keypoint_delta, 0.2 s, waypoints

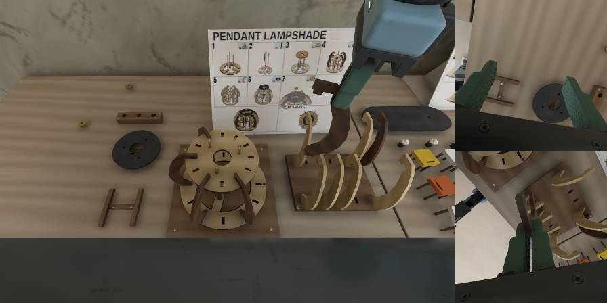R 163 193 218, 1 100 0, 38 0 93, 5. L -426 253 217, -21 98 -2, -5 1 100, 76. Base. Head 0 57. Camera 533, 0 84 54, 100 0 0

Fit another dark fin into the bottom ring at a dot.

R451534508506500505490500499 L500500500499500500499500500 B500500500
